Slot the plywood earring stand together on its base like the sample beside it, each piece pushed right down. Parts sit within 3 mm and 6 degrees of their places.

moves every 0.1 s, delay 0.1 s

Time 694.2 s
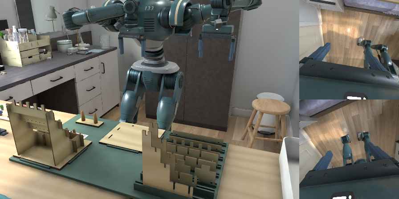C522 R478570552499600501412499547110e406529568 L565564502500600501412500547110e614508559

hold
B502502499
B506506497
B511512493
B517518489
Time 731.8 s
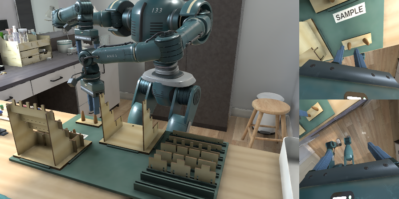C522 R428570537499600501421499561110e383530594 L444612477500600498439501579031e515544454

L500522500500501501500e500508502
L500519500
L500513499
hold
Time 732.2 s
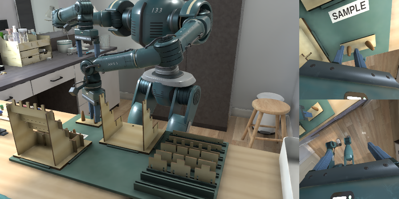C522 R428570537499600501421499561110e383530594 L444620477499600498439501580031e515547455

hold
L500500500500500500469
hold
hold
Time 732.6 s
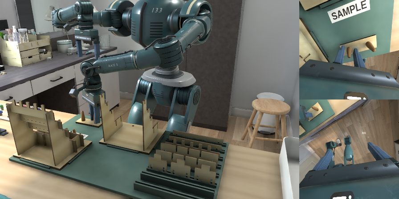C522 R428570537499600501421499561110e383530594 L444621477499600498439501580016e515547455

hold
hold
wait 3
L500492500
L500483500
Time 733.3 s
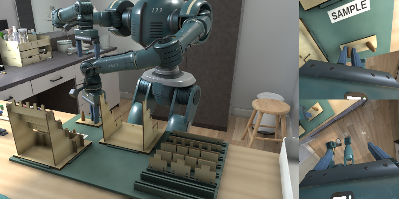C522 R428570537499600501421499561110e383530594 L444621477499600498439501580015e515547455

L502474500
L505469500
L513473499
L522482497
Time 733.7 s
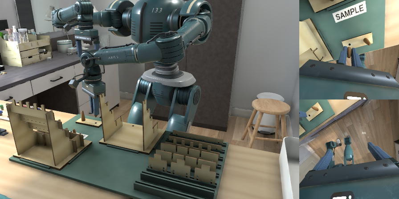C522 R428570537499600501421499561110e383530594 L446609477499600498439501580015e518541452

L534490494e531491486
L543495492e539491485
L548497492
L548499493
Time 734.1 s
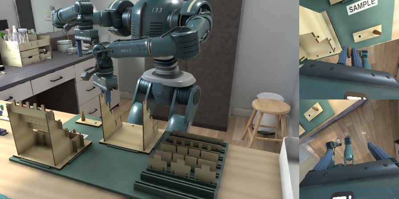C522 R428570537499600501421499561110e383530594 L462605474498600498439500579015e535538446

L543504493
L536511493
L525521495
L514528497
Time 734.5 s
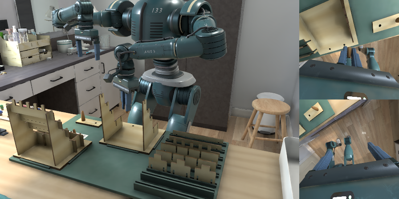C522 R428570537499600501421499561110e383530594 L480608471499600499439500579015e550540444

L506525499499500500500
L501517499e498505501
L499509500
hold
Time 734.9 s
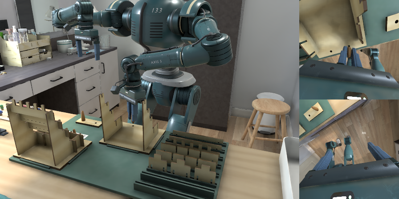C522 R428570537499600501421499561110e383530594 L482617470499600498439501580015e551543445

L500500500
hold
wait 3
L500501500
L500502499500499500500
